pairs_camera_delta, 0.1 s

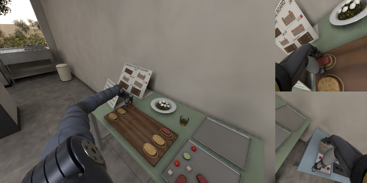R 514 270 148, 0 86 51, 78 -32 54, 96, tips 15 -12 123, 21 106 124, 4 106 125, -13 107 122, -28 104 102. L -72 114 921, 0 86 51, -53 43 -73, 28, tips 15 -17 124, 15 -77 125, 6 -43 74, -10 -40 66, -22 -39 59. Base. Camera 620, 0 -86 -51

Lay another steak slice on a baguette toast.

R: position x=+0 y=+0 z=+0 thumb thumb_x=+0 thumb_y=+0 thumb_z=+0 | L: position x=+0 y=-21 z=-12 rotation rx=+0.0 ry=+0.0 rz=+0.0 grip=-1 thumb thumb_x=+0 thumb_y=+0 thumb_z=+0 middle middle_x=+0 middle_y=+0 middle_z=+0 ring ring_x=+0 ring_y=+0 ring_z=+0 little little_x=+0 little_y=+0 little_z=+0 | base forward=+0 left=+0 turn_left=+0.0
